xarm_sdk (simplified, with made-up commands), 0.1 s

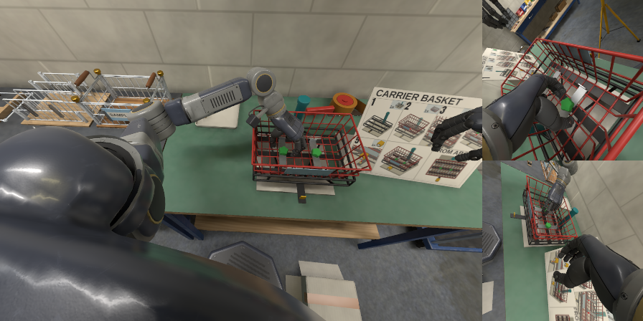R 525 -284 278, 0 0 -100, 26 97 0, 30, tips 15 24 124, 21 70 125, 4 69 125, -13 70 122, -27 72 109. L 477 68 122, 0 0 -100, -2 100 0, 55, tips 15 -11 124, 24 -81 126, 6 -82 125, -10 -40 66, -22 -40 59. Base. Head 28 58. Camera 95 31 617, 47 24 -85, 46 -89 0
right.set_servo_cartesian([525.2, -284.2, 278.1, -179.9, 0.2, 165.1])
right.set_gripper_position(268)
right.move_thumb(15.3, 24.1, 124.2)
right.move_index(21.3, 69.6, 125.2)
right.move_middle(3.9, 69.0, 125.3)
right.move_ring(-12.6, 70.1, 122.0)
right.move_little(-27.3, 72.0, 109.2)
left.set_servo_cartesian([477.2, 67.8, 121.8, -179.8, 0.1, -178.9])
left.set_gripper_position(487)
left.move_thumb(14.9, -11.5, 124.2)
left.move_index(23.6, -81.1, 125.6)
left.move_middle(5.7, -81.8, 125.1)
left.move_ring(-10.2, -40.4, 65.7)
left.move_little(-21.9, -39.7, 58.9)
base.move(0.0, 0.0, 0.0)
head.move(27.5, 58.1)

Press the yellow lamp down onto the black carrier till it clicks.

right.set_servo_cartesian([525.3, -284.2, 278.0, -179.9, 0.1, 165.1])
right.set_gripper_position(266)
right.move_thumb(15.0, 23.8, 124.2)
right.move_index(21.3, 69.1, 124.8)
right.move_middle(3.9, 68.9, 125.4)
right.move_ring(-12.6, 70.2, 122.0)
right.move_little(-27.3, 72.7, 108.9)
left.set_servo_cartesian([485.6, 79.9, 152.2, -180.3, 0.9, -177.9])
left.set_gripper_position(491)
left.move_thumb(15.5, -11.2, 124.2)
left.move_index(23.6, -81.3, 125.6)
left.move_middle(5.6, -82.2, 125.0)
left.move_ring(-10.2, -40.5, 65.9)
left.move_little(-20.8, -38.7, 59.7)
base.move(-0.1, -0.1, 0.0)
